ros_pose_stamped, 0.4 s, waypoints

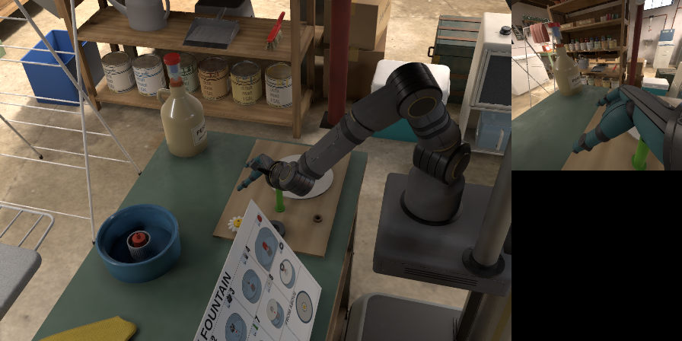R 519 65 128, 77 4 -64, 6 -100 2, 50, tips 13 -5 105, 13 79 107, 5 37 62. Base. Camera 151 1020 1063, 25 -70 -67, -96 -28 -6
pose: {position: {x: 0.5193, y: 0.0646, z: 0.1278}, orientation: {x: -0.904, y: -0.033, z: -0.425, w: 0.005}}
gripper: {position: 0.0497}
thumb: {thumb_x: 0.0127, thumb_y: -0.0045, thumb_z: 0.1049}
index: {index_x: 0.0128, index_y: 0.0790, index_z: 0.1067}
middle: {middle_x: 0.0051, middle_y: 0.0365, middle_z: 0.0623}
base: {forward: 0.0000, left: 0.0000, turn_left: 0.000}

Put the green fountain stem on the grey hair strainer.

pose: {position: {x: 0.4177, y: 0.0559, z: 0.1178}, orientation: {x: -0.892, y: 0.077, z: -0.444, w: -0.046}}
gripper: {position: 0.0506}
thumb: {thumb_x: 0.0128, thumb_y: -0.0050, thumb_z: 0.1046}
index: {index_x: 0.0127, index_y: 0.0825, index_z: 0.1053}
middle: {middle_x: 0.0051, middle_y: 0.0371, middle_z: 0.0615}
base: {forward: -0.0001, left: -0.0009, turn_left: 0.000}
